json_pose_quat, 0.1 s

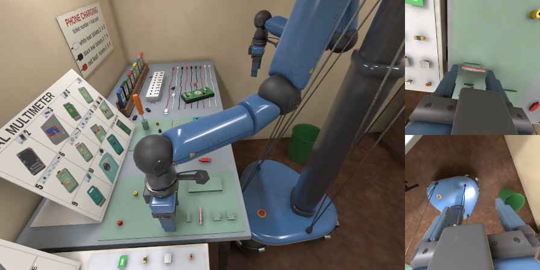R 266 -250 99, 0 0 -100, 0 -100 0, 94. L 339 549 23, 0 0 -100, 36 -93 0, 60. Base. Camera 153 751 509, 30 -70 -65, -93 -36 -4
{"right": {"position": [0.266, -0.250, 0.099], "rotation": [0.002, 1.000, -0.001, 0.000], "gripper": 0.094}, "left": {"position": [0.339, 0.549, 0.023], "rotation": [0.001, -0.983, -0.186, 0.001], "gripper": 0.060}, "base": [0.000, 0.000, 0.000]}

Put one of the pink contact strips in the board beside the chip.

{"right": {"position": [0.265, -0.250, 0.099]}, "left": {"position": [0.338, 0.549, 0.022], "rotation": [0.001, -0.983, -0.181, 0.001], "gripper": 0.044}}
